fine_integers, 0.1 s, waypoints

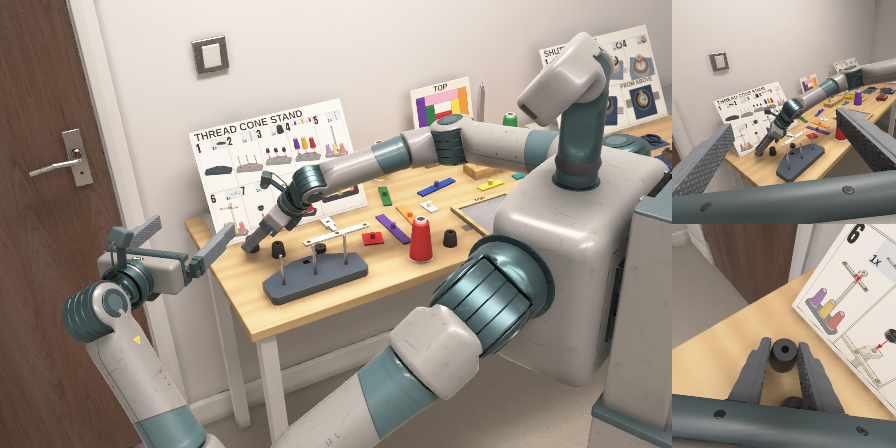R 870 -44 41, 65 23 -73, 33 -94 0, 33. L 557 340 395, 36 -93 -9, -93 -36 3, 128. Base. Camera -315 947 1019, 57 -63 -52, -76 -64 -6
87039,-4380,4139,-27728,-4740,-10971,3310,55677,34010,39452,15697,-10350,13952,12800,0,0,0

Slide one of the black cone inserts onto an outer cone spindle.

82190,-5082,9898,-27700,-4773,-10989,2355,55643,33997,39467,15700,-10366,13960,12800,1,-13,5
